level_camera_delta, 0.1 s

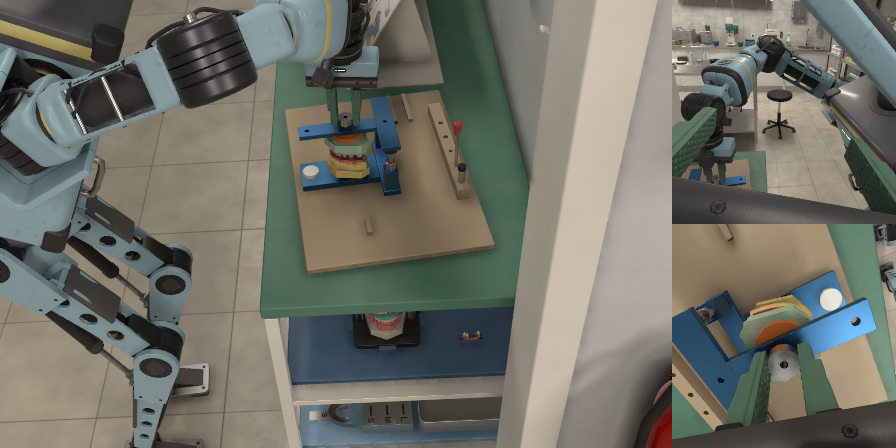R -39 852 1108, -1 100 0, -99 0 10, 24. L -182 541 1381, -12 7 -99, -97 18 13, 110. Camera 990, -4 70 71, 100 6 0

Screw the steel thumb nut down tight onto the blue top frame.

R500504500500555500476 L501500500500500500500
